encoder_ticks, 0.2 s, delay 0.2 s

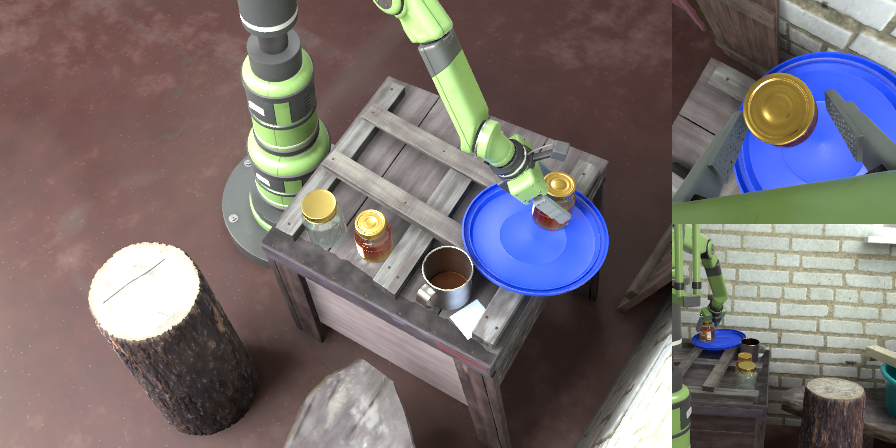R joints -38 97 45 72 32 48, 427 477 647, 10 67 -74, 99 -1 12, 86. Camera 1054 43 1756, -49 3 -87, 11 99 -3
1611,3147,2555,2865,2415,2590,86

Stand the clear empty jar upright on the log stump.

1658,2935,2925,3103,2420,2301,86
